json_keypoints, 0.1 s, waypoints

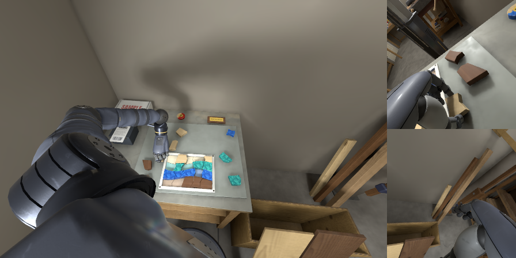R 487 -363 438, 0 0 -100, 100 0 0, 96, tips 15 -12 123, 21 106 124, 4 106 125, -13 107 122, -28 104 102. L 302 442 33, 0 0 -100, 79 62 0, 22, tips 15 -21 124, 15 -72 125, 6 -43 72, -10 -40 63, -21 -39 57. Head 40 50. Camera 109 50 736, 49 41 -77, 64 -77 0
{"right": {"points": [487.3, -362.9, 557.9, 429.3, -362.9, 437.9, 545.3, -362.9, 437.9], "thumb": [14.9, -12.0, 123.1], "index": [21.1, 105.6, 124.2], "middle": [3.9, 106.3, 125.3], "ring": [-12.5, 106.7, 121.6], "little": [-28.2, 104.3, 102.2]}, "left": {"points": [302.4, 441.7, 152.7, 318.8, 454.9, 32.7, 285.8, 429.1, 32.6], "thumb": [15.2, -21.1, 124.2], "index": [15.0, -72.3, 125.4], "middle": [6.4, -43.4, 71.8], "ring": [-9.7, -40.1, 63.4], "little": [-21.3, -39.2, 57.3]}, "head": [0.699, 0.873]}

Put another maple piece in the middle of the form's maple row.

{"right": {"points": [487.7, -362.7, 558.1, 429.7, -362.7, 438.1, 545.7, -362.7, 438.1]}, "left": {"points": [304.5, 438.7, 177.7, 314.2, 448.2, 57.7, 294.5, 430.0, 57.6], "thumb": [16.7, -40.9, 119.4], "index": [18.1, -51.4, 120.4], "middle": [6.4, -43.5, 66.8], "ring": [-9.6, -40.1, 58.7], "little": [-20.5, -40.2, 53.7]}, "head": [0.692, 0.873]}
